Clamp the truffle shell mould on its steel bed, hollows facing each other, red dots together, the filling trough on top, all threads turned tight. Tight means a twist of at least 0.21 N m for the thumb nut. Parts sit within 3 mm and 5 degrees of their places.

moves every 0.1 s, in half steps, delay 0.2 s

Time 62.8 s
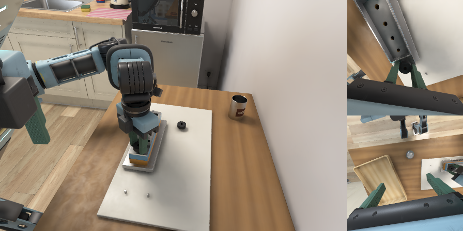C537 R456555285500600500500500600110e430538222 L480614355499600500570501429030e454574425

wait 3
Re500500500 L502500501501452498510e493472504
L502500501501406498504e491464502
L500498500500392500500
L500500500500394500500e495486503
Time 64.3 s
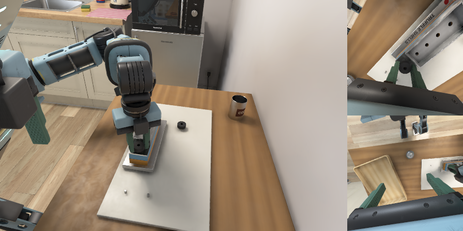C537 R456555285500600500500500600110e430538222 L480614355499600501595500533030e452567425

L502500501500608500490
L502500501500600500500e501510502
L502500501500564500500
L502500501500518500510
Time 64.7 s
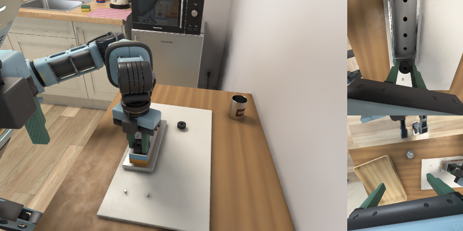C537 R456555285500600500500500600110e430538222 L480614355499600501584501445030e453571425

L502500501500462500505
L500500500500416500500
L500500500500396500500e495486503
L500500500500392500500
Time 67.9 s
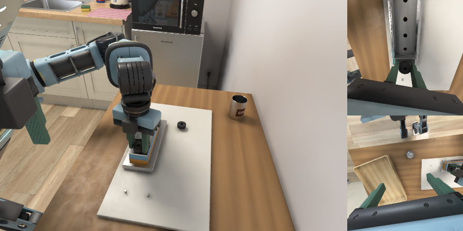C537 R456555285500600500500500600110e430538222 L480614355499600500589501454030e453571426

L500500500500462500505
L500500500500416500500
L500500500499396502500e496482499
L500500500499392502500
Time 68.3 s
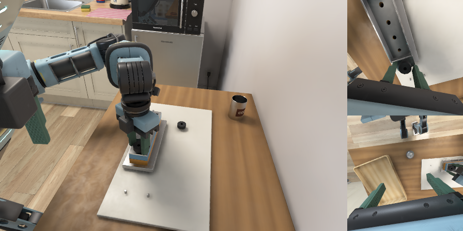C537 R456555285500600500500500600110e430538222 L480614355500600500580500440036e453571426

L500500500500392500500
L500500500500400500500e496486499
L500500500500436500500
L500500500500472500500
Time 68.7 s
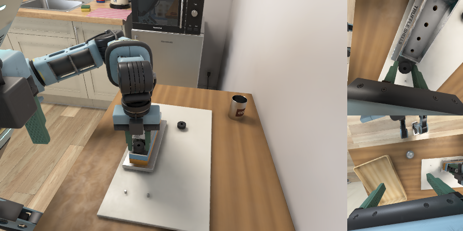C537 R456555285500600500500500600110e430537222 L480614355499600500599501517035e452568426

hold
hold
L500500500500546500488
L500500500500592500500e505512497
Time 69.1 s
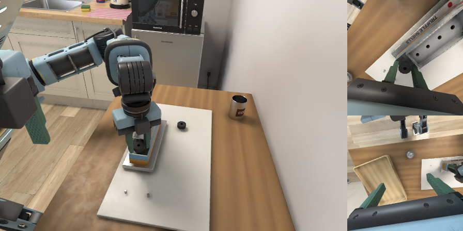C537 R456555285500600500500500600110e430538222 L480614355499600500589501546035e451567426

L502500501500608500500
L502500501500606500500
L502500501500606500500e502508501
L502500501500600500490
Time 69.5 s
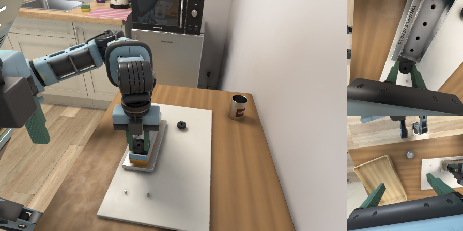C537 R456555285500600500500500600110e430538222 L480614355499600500600501493030e452569426

L502500501500566500500
L502500501500520500510
L502500501500462500505
L500500500500416500500
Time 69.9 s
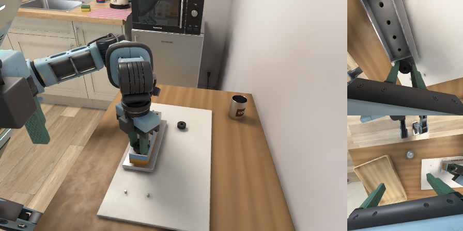C537 R456555285500600500500500600110e430537222 L480614355499600500572501431030e453572425

L498500499500396500500e496484501
L500500500500392500500
L500500500500392500500e496484499
L500500500500400500500
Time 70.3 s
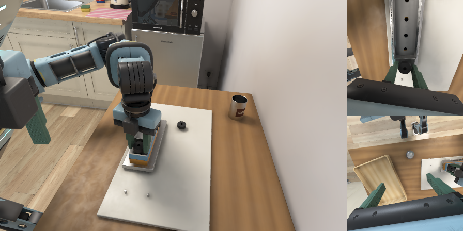C537 R456555285500600500500500600110e430537222 L480614355499600500599501486035e452569426

L500500500500434500500
L500500500500480500488
L500498500500538500500e499502502
L500500500500584500500
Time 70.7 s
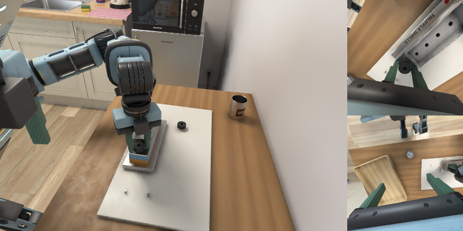C537 R456555285500600500500500600110e430537222 L480614355499600500590501543035e452567426

L502500501500604500500e505512497
L502498501500608500500
L502498501500610500500e502508499
L502498501500602500490
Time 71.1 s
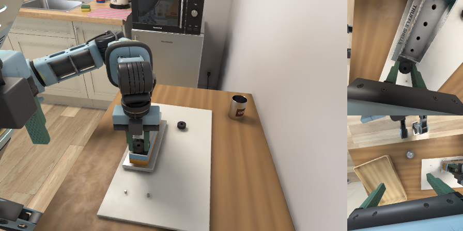C537 R456555285500600500500500600110e430537222 L480614355499600500599501483031e452570426

L502498501500564500500
L502498501500520500510
L502498501500462500504
L500500500500414500500
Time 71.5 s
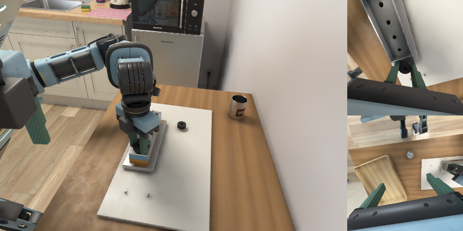C537 R456555285500600500500500600110e430538222 L480614355499600500573501432030e453572425

L500502500500396500500e496484501
L500500500500392500500
L500498500500392500500
L498500499500400500500e496486501
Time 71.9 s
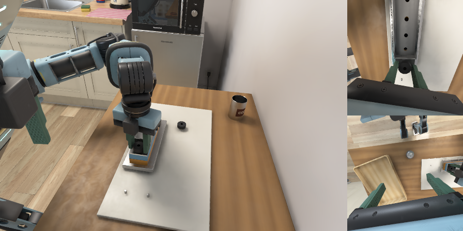C537 R456555285500600500500500600110e430537222 L480614355499600500597501476034e452570426

L500500500500434500500
L500500500500480500489
L500500500500538500500
L500500500500586500500e502508501
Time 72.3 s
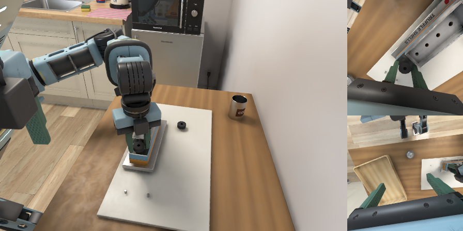C537 R456555285500600500500500600110e430538222 L480614355499600500590500544034e452567426

L502500501500604500500
L501500502500606500500
L501500502500608500500e505514497
L502500501500602500490
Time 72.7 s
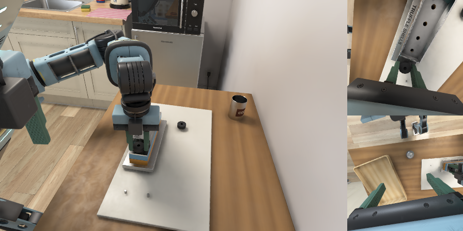C537 R456555285500600500500500600110e430538222 L480614355499600500599501483030e452570426

L502500501500566500500
L502500501500520500510
L502500501500462500505e498492501
L500500500500416500500
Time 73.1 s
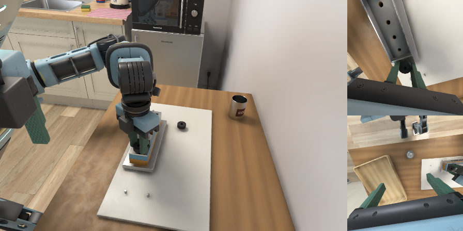C537 R456555285500600500500500600110e430538222 L480614355499600500573501431030e453572425

L500500500502396501500e496484501
L499502502502392501500
L500500500500392500500e496484499
L500498500500398500500
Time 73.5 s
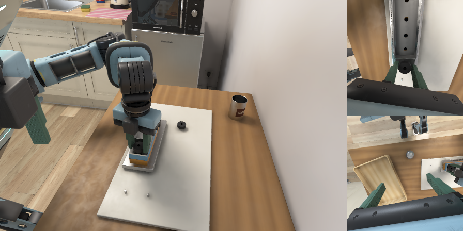C537 R456555285500600500500500600110e430538222 L480614355499600500597501475035e452570426

L500500500500434500500
L500500500500480500488
L500500500500538500500
L502500501500584500500e502508501
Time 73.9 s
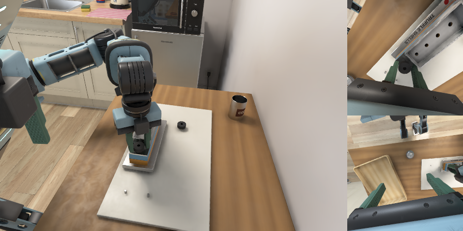C537 R456555285500600500500500600110e430538222 L480614355499600500590501543035e452567426

L502500501500604500500
L502500501500608500500
L502500501500610500500e501510502
L500500500500602500500
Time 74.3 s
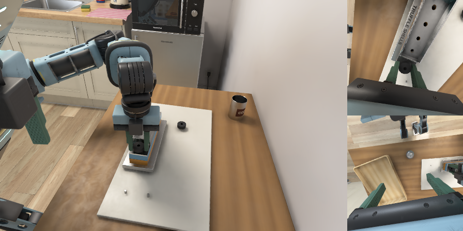C537 R456555285500600500500500600110e430538222 L480614355499600501600501494031e452569426

L500500500500566500500
L502500501500528500500
hold
hold
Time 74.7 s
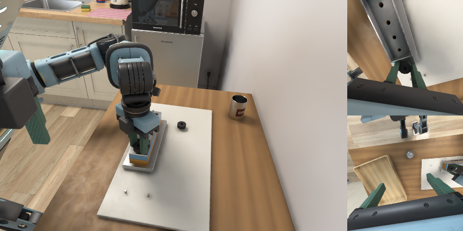C537 R456555285500600500500500600110e430538222 L480614355499600501573501431031e453572425

hold
L500500500500454500510
L500500500500408500504e495486505
L500500500500394500500
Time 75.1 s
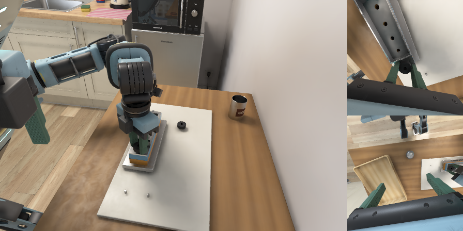C537 R456555285500600500500500600110e430538222 L480614355499600501574501432033e453572425

L500500500500392500500
L500500500500392500500e496486501
L500500500500400500500
L500500500500434500500
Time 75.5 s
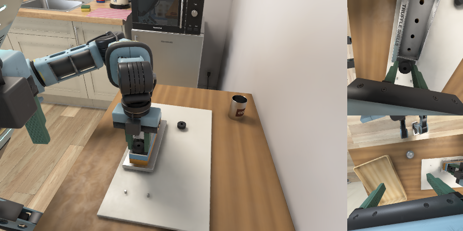C537 R456555285500600500500500600110e430537222 L480614355499600500600501496035e452570426

L500500500500480500488
L500500500500538500500e500500500
L500500500500584500500
L500500500500604500500
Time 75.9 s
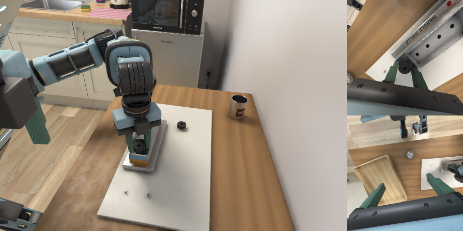C537 R456555285500600500500500600110e430538222 L480614355499600500590501543035e452568426

L500500500500608500500e505514497
L500500500500608500500
L500500500500602500490e502510501
L500500500500566500500
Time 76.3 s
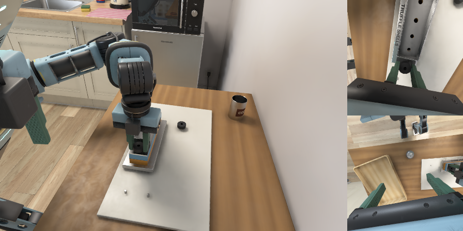C537 R456555285500600500500500600110e430537222 L480614355499600500593501464029e453571425

L500500500500520500510
L500500500500462500506
L500500500500416500500
L500500500500396500500e496484501
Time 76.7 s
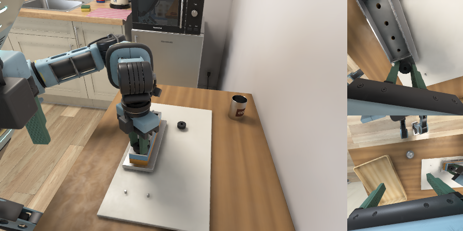C537 R456555285500600500500500600110e430538222 L480614355499600501573501431037e453572425

L500500500500392500500
L500500500500392500500e496484499
L500500500500400500500
L499500502500434500500
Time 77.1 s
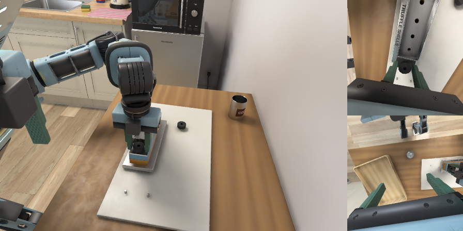C537 R456555285500600500500500600110e430538222 L480614355499600500600501506035e452568426

L500500500500480500488
L500500500500538500500e500500500
L502500501500584500500
L500500500500604500500
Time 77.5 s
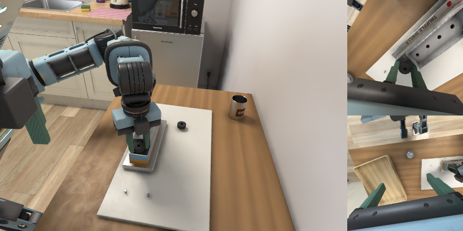C537 R456555285500600500500500600110e430538222 L480614355499600500590501543031e452568426

L500500500500608500500e504514499
L500500500500608500490
L500500500500602500500e502508499
L500500500500566500500
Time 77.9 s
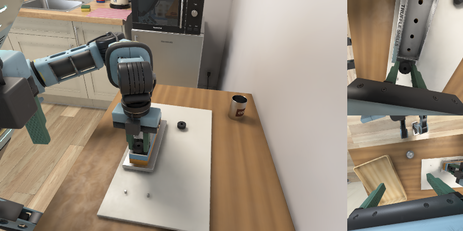C537 R456555285500600500500500600110e430538222 L480614355499600501596501474031e452570426

L500500500500520500510
L500500500500464500504
L500500500500416500500
L500500500500394500500e496484501
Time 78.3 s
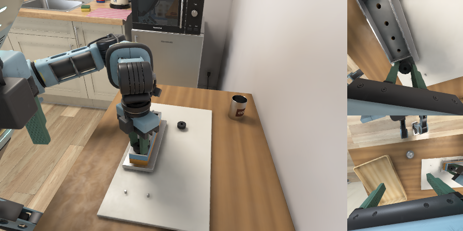C537 R456555285500600500500500600110e430538222 L480614355499600501573501431038e453572426

L500500500500392500500
L500500500500392500500
L500500500500400500500e496486501
L500500500500434500500
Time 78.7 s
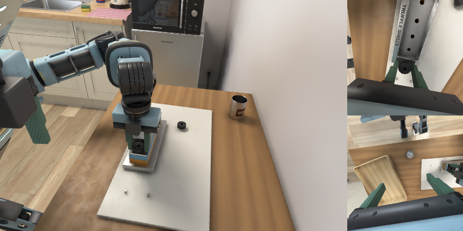C537 R456555285500600500500500600110e430537222 L480614355499600501600501506035e452569426

L500500500500480500488
L500500500500538500500
L500500500500584500500e502508501
L500500500500604500500
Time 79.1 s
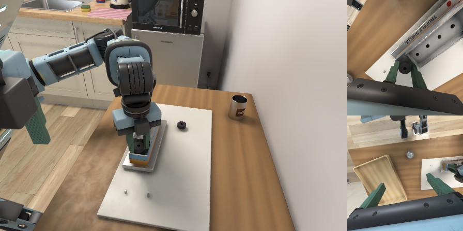C537 R456555285500600500500500600110e430538222 L480614355499600501590501543029e452567426

L500498500500608500500
L500498500500610500490e504516501
L500498500500602500500
L500498500500564500500
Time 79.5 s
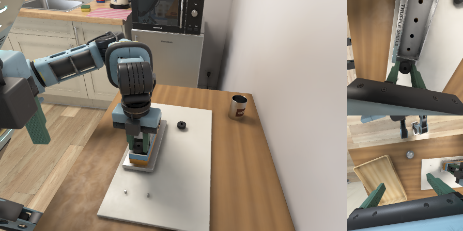C537 R456555285500600500500500600110e430538222 L480615355499600501596501473029e452570426

L500500500500520500510
Re499500502 L500500500500464500506e498490501
L500500500500416500500
L500498500500394500500
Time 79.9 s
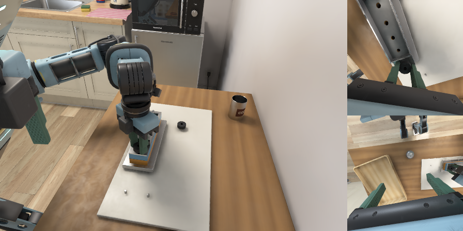C537 R456555285500600500500500600110e430537222 L480615355499600501573501431031e453572425

L500500500500392500500e495486503
L500500500500392500500
L500500500500400500500e495486503
L500500500500434500500
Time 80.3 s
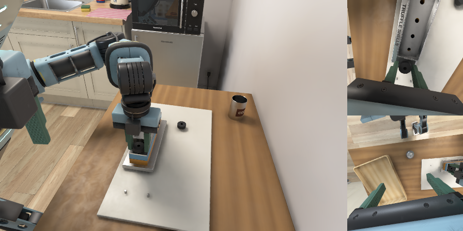C537 R456555285500600500500500600110e430538222 L480615355499600501600501506035e452569426

L500500500500472500500
L500500500
hold
hold
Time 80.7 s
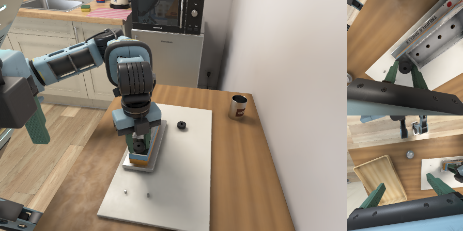C537 R456555285500600500500500600110e430537222 L480614355499600501589500546035e452568426

L500500500500546500488
L500500500500590500500e502508501
L500502500500606500500
L500502500500608500500
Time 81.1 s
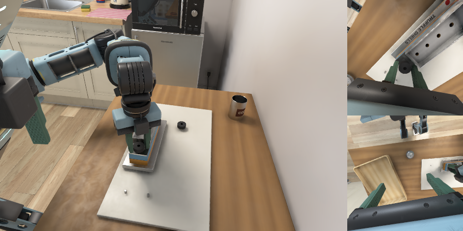C537 R456555285500600500500500600110e430537222 L480614355499600501595500533035e452568426

L500500500500608500500e505514497
L500500500500602500500
L499500502500566500490
L500502500500520500510
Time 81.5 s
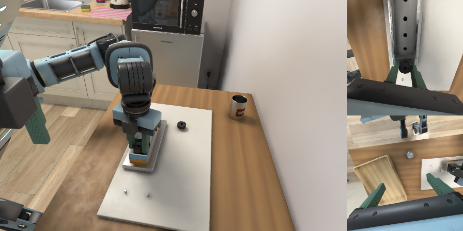C537 R456555285500600500500500600110e430537222 L480614355499600500584501446031e453572425

L500502500500462500504e498492499
L500500500500414500500
L500498500500394500500e496484501
L500500500500392500500
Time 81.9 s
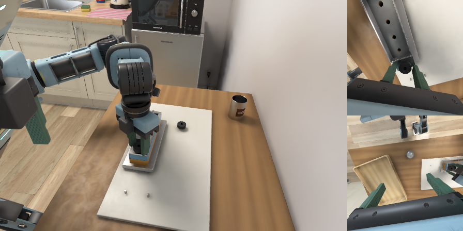C537 R456555285500600500500500600110e430537222 L480615355499600500585501448035e453571426

L500500500500392500500e496484499
L500500500500400500500
L500498500500434500500
L500500500500480500488
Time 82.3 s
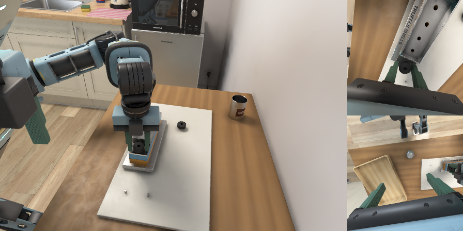C537 R456555285500600500500500600110e430537222 L480615355499600501599501517035e452569426

L500500500500538500500e500500500
L500500500500586500500
L500500500500604500500
L500500500500608500500e504516499
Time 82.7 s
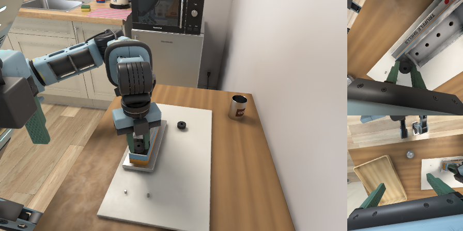C537 R456555285500600500500500600110e430537222 L480614355499600501595501532029e452568426

L500500500500608500490
L500500500500602500500e502508499
L500500500500566500500
L500500500500520500510
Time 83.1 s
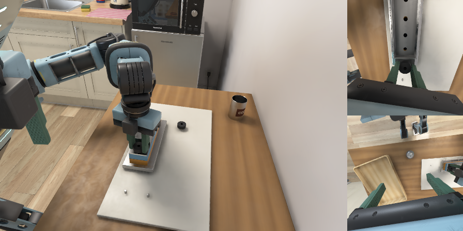C537 R456555285500600500500500600110e430537222 L480614355499600500584501446029e453572426

L500500500500462500506
L500500500500416500500
L500500500500396500500e496484501
L500500500500392500500
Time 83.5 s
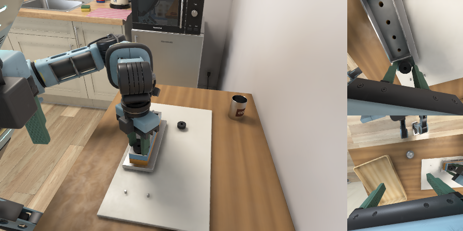C537 R456555285500600500500500600110e430537222 L480614355499600501580501440037e453572426

L500500500500392500500
L500500500500398500500e496486501
L500500500500434500500
L500500500500480500488
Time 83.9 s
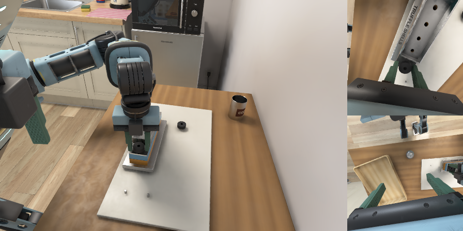C537 R456555285500600500500500600110e430537222 L480615355499600501599501516035e452569426

L500500500500538500500
L500500500500586500500e501510502
L500500500500604500500
L500500500500606500500
